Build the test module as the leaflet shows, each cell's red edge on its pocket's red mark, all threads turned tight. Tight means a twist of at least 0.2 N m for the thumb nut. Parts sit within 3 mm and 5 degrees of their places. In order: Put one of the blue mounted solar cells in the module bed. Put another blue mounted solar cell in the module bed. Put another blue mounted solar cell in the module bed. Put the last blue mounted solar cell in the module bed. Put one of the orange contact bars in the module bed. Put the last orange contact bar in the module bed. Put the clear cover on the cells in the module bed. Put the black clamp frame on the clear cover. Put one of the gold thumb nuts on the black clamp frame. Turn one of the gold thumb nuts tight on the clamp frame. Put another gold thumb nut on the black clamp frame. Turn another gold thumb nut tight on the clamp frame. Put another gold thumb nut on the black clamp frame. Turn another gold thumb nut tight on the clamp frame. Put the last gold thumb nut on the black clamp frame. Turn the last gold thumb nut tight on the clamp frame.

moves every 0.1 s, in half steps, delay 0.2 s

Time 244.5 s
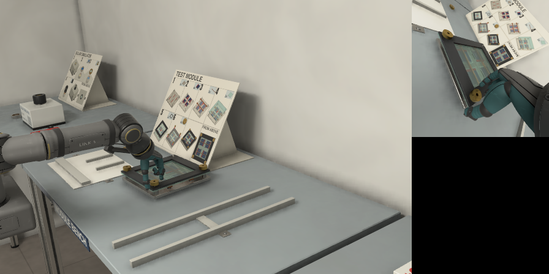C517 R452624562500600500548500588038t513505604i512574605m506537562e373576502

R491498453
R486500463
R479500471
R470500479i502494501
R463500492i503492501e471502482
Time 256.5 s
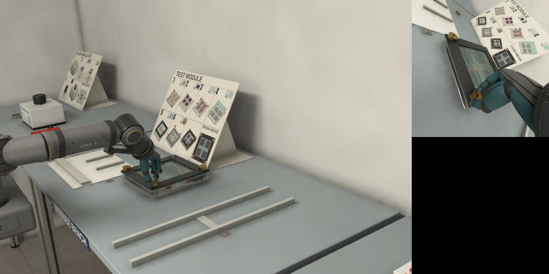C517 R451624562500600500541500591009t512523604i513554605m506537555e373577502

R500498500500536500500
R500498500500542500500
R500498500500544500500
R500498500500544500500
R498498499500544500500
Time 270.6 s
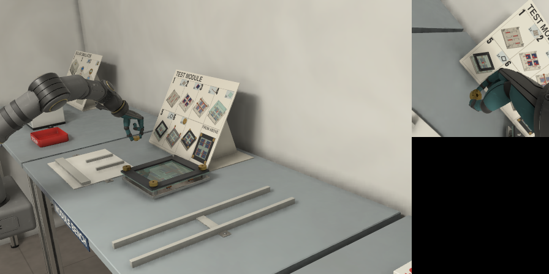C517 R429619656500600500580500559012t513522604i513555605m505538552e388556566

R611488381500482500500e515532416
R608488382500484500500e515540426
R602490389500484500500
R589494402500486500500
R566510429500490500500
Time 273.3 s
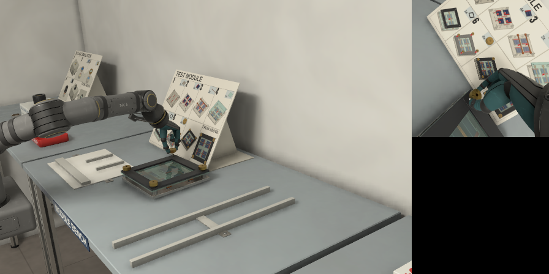C517 R462622621500600500569500573012t514522604i513555605m505538552e394568542

Rt500507498
hold
R500498500
hold
hold
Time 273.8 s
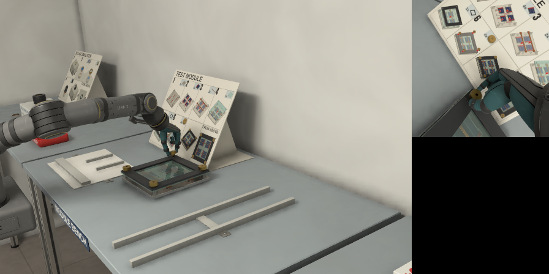C517 R462623621500600500569500573012t514522604i513555605m505538552e394569542

hold
hold
hold
R500498500t500504499i500495499
Rt500501500i500499500
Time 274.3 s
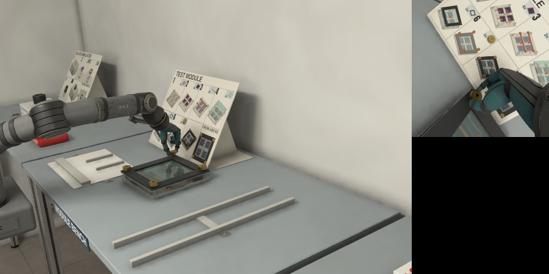C517 R462623621500600500569500573012t513522604i513555605m505538552e394568542

Rt500499500i500501500
Rt500499500i501502500
Rt500498500i500502500
Rt500497500i500503500
Rt500492500i500508500m500499503
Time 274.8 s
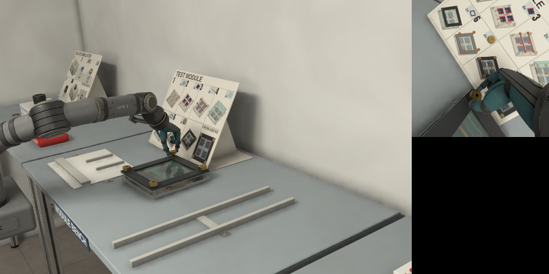C517 R462623621500600500569500573014t513521604i513557605m505538552e394568542

Rt500487500i500513500m500500505
Rt500488500i500513500m500500505
Rm500500505
Rm500500505
Rm500499504
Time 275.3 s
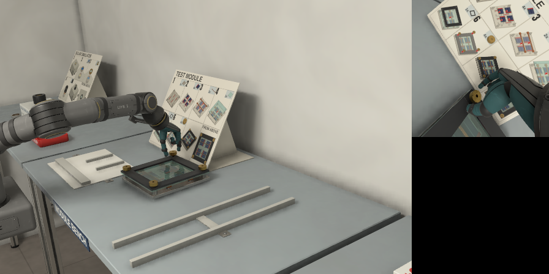C517 R462623621500600500569500573031t513509604i513570605m505537557e394568542

hold
hold
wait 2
R500500500500494500500
R500502500500480500500
R500504500500466500500
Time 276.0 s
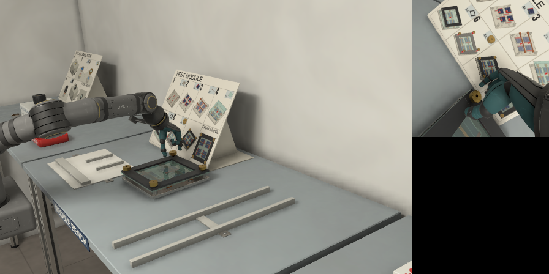C517 R462623621500600500569500573037t513506604i513573605m505536562e394568542

R500506500500456500500
R498506499500460500500
R498504499501472498500
R500502500
hold
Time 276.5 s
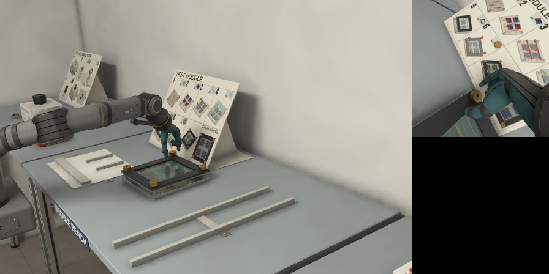C517 R462623621500600500554500584037t513506604i513573605m505536562e396574542

hold
hold
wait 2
R500496474499502502500
R498494450
R496494441
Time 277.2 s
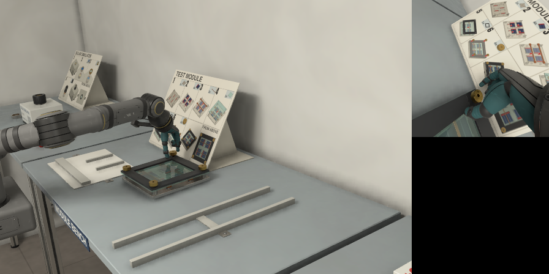C517 R462624621501600501547499588037t513506604i513573605m505536562e396575542

R492496448
R487498462
R481498470t500499501e490496467
R470500479499500502500i501492501e488494467
R462500490i502491501e488490473
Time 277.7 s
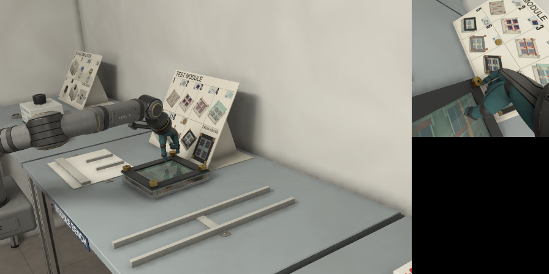C517 R461623612500600500548500588040t513506604i511580604m505536562e394574534

R461500508i504491501e492492484
R463500524i504493501
R478500534i503498501
R496500535i501502500
R510500533i499504500
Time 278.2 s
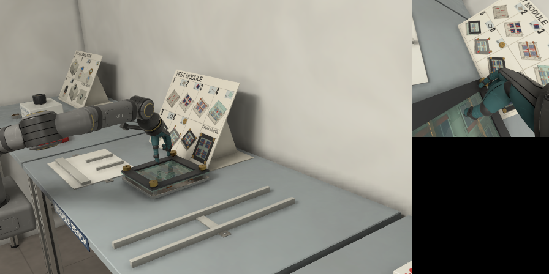C517 R455623611500600500548500588036t513504605i513569605m505536562e392572529

R520500526
R529500515i498504500
R533500503i498505499
R534500489i498505499
R530500478
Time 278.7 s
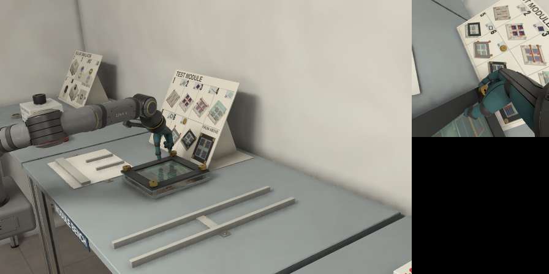C517 R456623617499600500547501588037t513505605i514572606m505536562e394572535

R518500471i498499500
R508500468i498497500
R495498468i499495501
R483498469i500493501
R472498481i502492501
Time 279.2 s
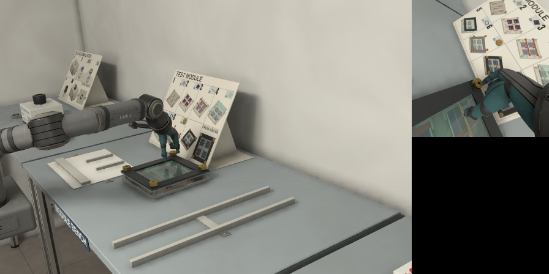C517 R461624613500600500548500588041t513504605i511579604m505536562e394574536

R463500492i503491501
R463500509i503492501e491492483
R464500523i503495501e497496495
R480500532i502499500
R494500533i501502500
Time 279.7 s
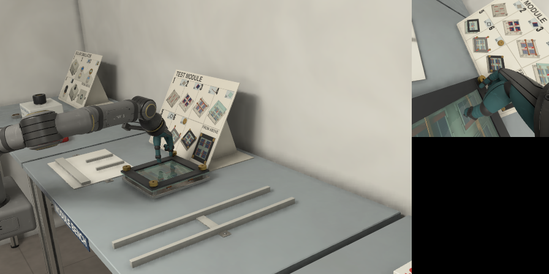C517 R456623610500600500548500588035t513504605i512569605m505536562e392572530

R510500533i500504500
R522500527i499506500
R530500516i499506500
R535500504i498507499
R534500489i498506499
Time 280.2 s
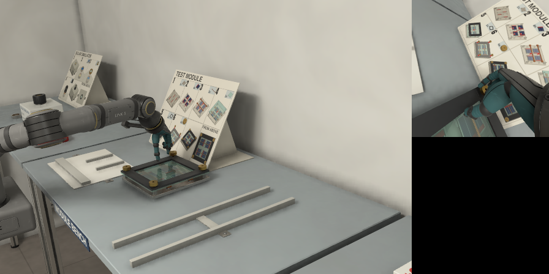C517 R455623616499600500547501588035t513505605i514569606m505536562e393572534

R527500478
R515500471
R506498469i499497500
R495498468i499495500
R484498472i500493501
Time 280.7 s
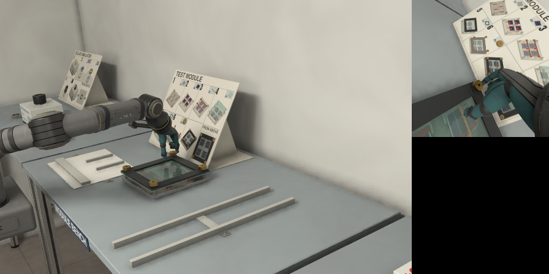C517 R461624614500600500548501588041t513505605i512580604m505536562e394574536

R472500478i501492501
R465500490i503491501
R461500508i503491501e492494481
R463500524i504494501
R478500534
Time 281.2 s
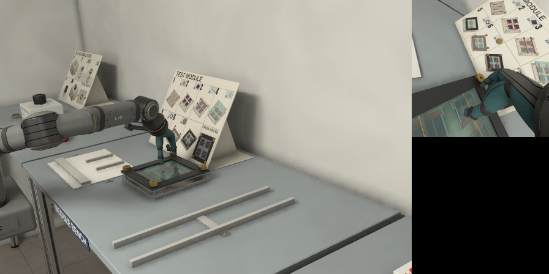C517 R458623609500600500549500587037t513504605i510573605m505536562e392572530

R494500536i501502500
R510500533i499504500
R520500526i499505500
R529500515i499505500
R534500502i498506500
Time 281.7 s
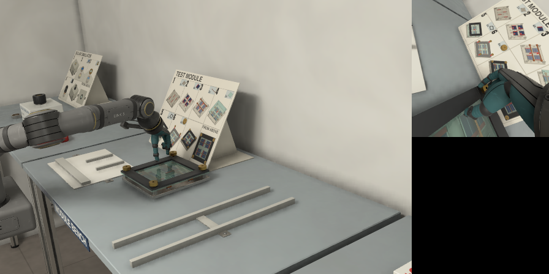C517 R455624616500600500548501588036t513505605i514570606m505536562e393572532

R534500489
R529500479i497502499
R518500471
R508498468i499497500
R495498468i500496500
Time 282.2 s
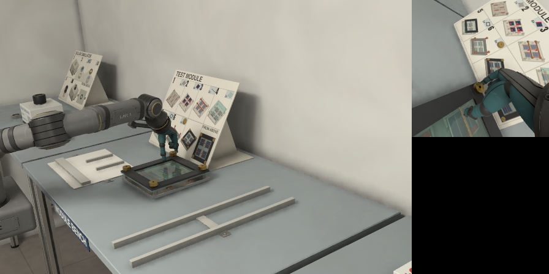C517 R460624616499600500547501588040t513505605i512578605m505536562e395574537

R484498472i501494501
R472500481i502492501
R463500492i503491501
R461500508i503492501
R463500524i504495501e497494495
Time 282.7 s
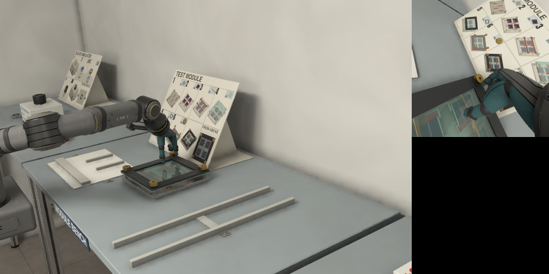C517 R459624610500600500548500587039t513504605i510576605m505536562e393573532

R478500534
R494500536i501502500
R511500531i500503500
R520500526i499505500
R531500519
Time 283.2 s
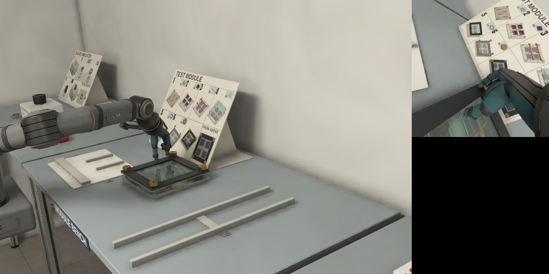C517 R454624615500600500548500588035t513505605i514569606m505536562e392571531

R537500514i498506499
R538500517
R531502525i497503499
R519500525i499500500
Ri500499500
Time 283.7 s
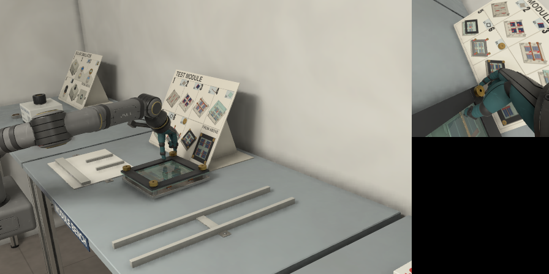C517 R460624619499600500548501588038t513505605i513575605m505536562e395574538

hold
Ri501499500
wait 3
R500500474
R500498452501498498500
R497498442
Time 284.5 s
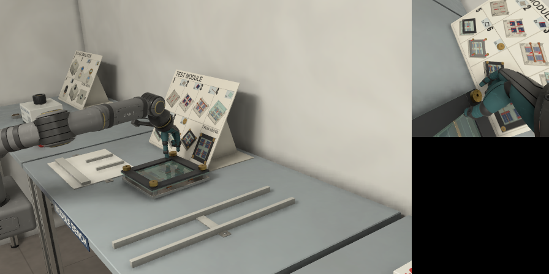C517 R462624621500600500548501588038t513504605i513574605m505536562e396575542

R492498448e489502453
R487500462e488500460
R479500468i500496501e488498463
R472500478i501493501e488492467
R462500490i502491502e487486472
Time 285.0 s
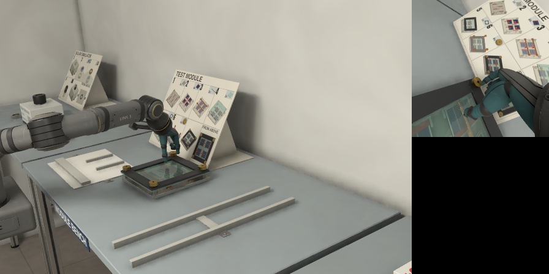C517 R461624613501600500547499588040t513504605i512578604m505536562e394574534

R461500508i503492501e493486487
R464502523i504494501e497490498
R480500532e505496514
R494500536i501502500
R510500533i499504500
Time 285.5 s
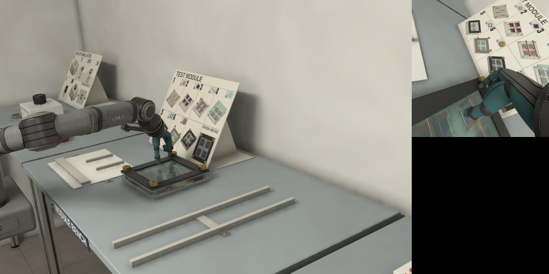C517 R455624611501600500547499588036t513504605i513570606m505536562e392572529

R522500527
R529500515i498505499
R534500502i498506499
R534500489i497505499
R530500478i497502499
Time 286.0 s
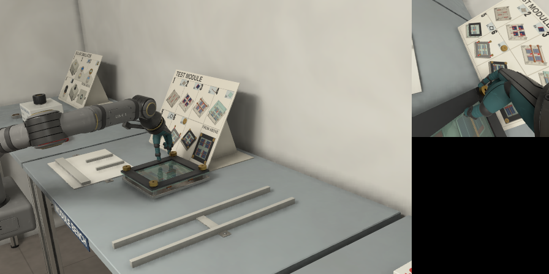C517 R456624617500600500546500589036t513505605i514571606m505536562e394573535

R518500471
R508500468i499497500
R495498468i500496501
R484498472i501494501
R472500481i502494501
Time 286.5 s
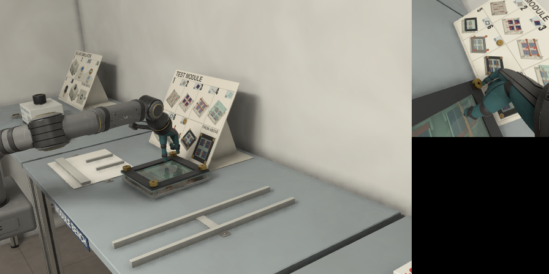C517 R461624613500600500547500588041t513504605i511579604m505536562e394575535

R463500492i503492501
R463500509i503493501e492492484
R466500524i503496501e498496496
R481500531
R496500535i501502500
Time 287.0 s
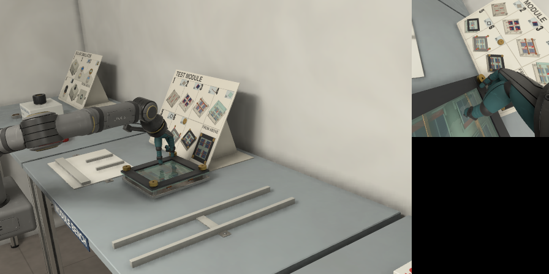C517 R457624610500600500547500588036t513504605i512571605m505536562e392572529

R510500533i501503500
R522500527i500505500
R530500516i499507500
R533500503i499506499
R534500489i498506499
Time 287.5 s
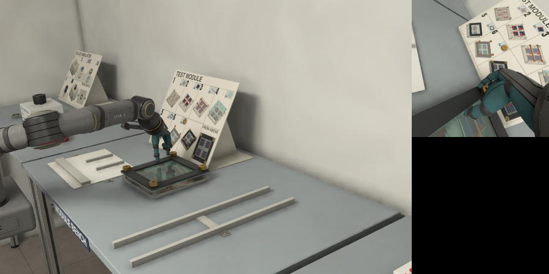C517 R455624615500600500547500588035t513505605i514568606m505536562e393573533

R530500478i498503499
R518500471i498500500
R506498467i498497500
R495498468
R485498470i499493501
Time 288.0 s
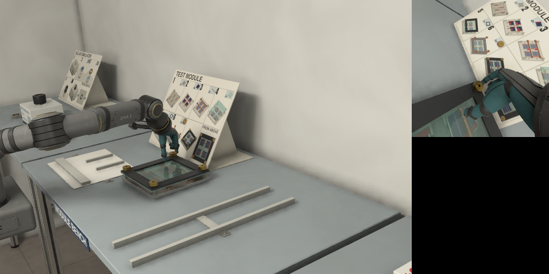C517 R460624616500600500547500588040t513505605i514579605m505536562e395575536

R473498479i501491501
R465500490i502490502
R461500508i503491501e491490483
R464500523i503494501e497494495
R477502533i503498500
